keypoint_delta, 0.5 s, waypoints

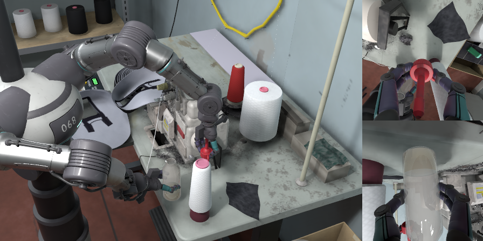R -27 823 780, 67 50 54, -63 0 78, 43, tips 0 -28 96, 8 26 97, -8 26 97. L 71 724 793, 0 100 -1, 60 -1 -80, 25, tips 0 18 95, 8 -18 97, -8 -18 97. Camera 883, 0 61 79, 100 0 0

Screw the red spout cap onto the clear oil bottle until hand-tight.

R500500500490500512509500488t500533486i500472490m500472490 L413470485491500513508499490t500471483i500525489m500525489
